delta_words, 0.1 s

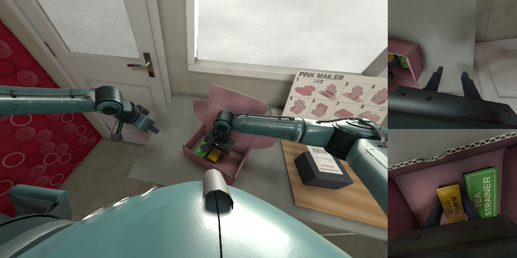R 101 515 303, 0 100 0, -81 0 59, 47. L -176 400 357, 24 91 34, -82 0 58, 44. Base. Head 7 49. Camera 534, 0 75 66, 100 0 0

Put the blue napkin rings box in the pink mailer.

R up 28 tipaway 0 L right 0 E501500
